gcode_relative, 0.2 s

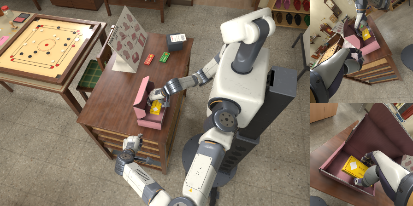R 419 32 925, -1 -1 -100, 99 12 -1, 53, tips 15 12 124, 21 80 125, 4 80 125, -13 80 122, -27 77 109. L 407 324 966, 3 -17 -98, -29 94 -17, 0, tips 33 -78 95, 29 -110 122, 5 -40 64, -10 -37 59, -22 -38 54. Base. Camera 132 616 1965, 24 -48 -84, -93 -36 -7

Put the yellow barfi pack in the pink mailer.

T1 G91 G1 X8.3 Y3.3 Z-33.4 A0.0 B0.0 C0.0 S38.3
